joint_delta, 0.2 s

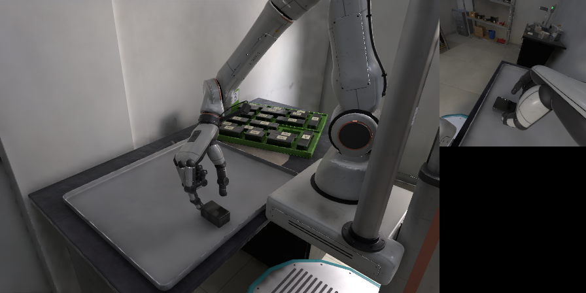R joints -22 9 134 38 65 -117, 297 276 72, -37 2 -93, 4 100 0, 39, tips 22 25 177, 22 108 178, 9 62 105, -14 57 94, -30 55 85. Torso joints 427. Camera -192 732 573, 62 -63 -46, -71 -70 0

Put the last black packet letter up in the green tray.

R499512492494504491493t500504499i500497500m500500500r500501499l500500500
